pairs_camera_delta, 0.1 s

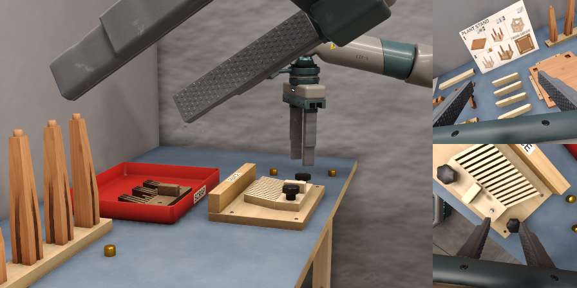R 192 29 1352, 1 98 20, -27 -19 94, 56. L -49 -37 403, -79 49 36, 44 6 90, 128. Base. Camera 397, 0 -98 -20

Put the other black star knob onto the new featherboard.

R: position x=+8 y=-3 z=+26 rotation rx=-0.1 ry=-25.0 rz=-5.2 | L: position x=+0 y=+0 z=+0 rotation rx=+0.0 ry=+0.0 rz=+0.1 | base forward=+0 left=+0 turn_left=+0.0
